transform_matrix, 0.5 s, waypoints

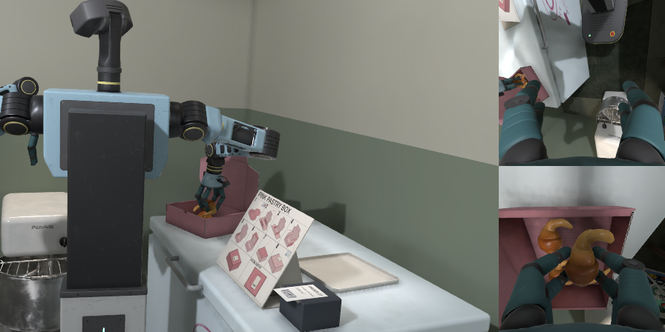R 469 -372 100, 10 6 -99, -48 88 0, 26, tips 19 -21 131, 19 21 131, -19 21 131, -19 -21 131. L 333 169 308, -1 -39 -92, 2 92 -39, 112, tips 19 66 131, 19 -66 131, -19 -66 131, -19 66 131. Base. Camera -1507 -7 612, 95 -25 -17, -24 -97 6
right matrix: -0.874 -0.475 0.103 0.469 -0.471 0.880 0.060 -0.372 -0.119 0.004 -0.993 0.100; gripper: 0.026; thumb: 0.019 -0.021 0.131; index: 0.019 0.021 0.131; middle: -0.019 0.021 0.131; ring: -0.019 -0.021 0.131
left matrix: -1.000 0.020 -0.010 0.333 0.023 0.923 -0.385 0.169 0.002 -0.385 -0.923 0.308; gripper: 0.112; thumb: 0.019 0.066 0.131; index: 0.019 -0.066 0.131; middle: -0.019 -0.066 0.131; ring: -0.019 0.066 0.131
base: 0.000 0.000 0.000

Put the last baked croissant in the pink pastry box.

right matrix: -0.874 -0.474 0.106 0.468 -0.471 0.880 0.060 -0.372 -0.122 0.002 -0.993 0.022; gripper: 0.024; thumb: 0.019 -0.020 0.131; index: 0.019 0.020 0.131; middle: -0.019 0.019 0.131; ring: -0.019 -0.019 0.131
left matrix: -1.000 0.021 -0.009 0.333 0.023 0.923 -0.385 0.169 0.001 -0.385 -0.923 0.308
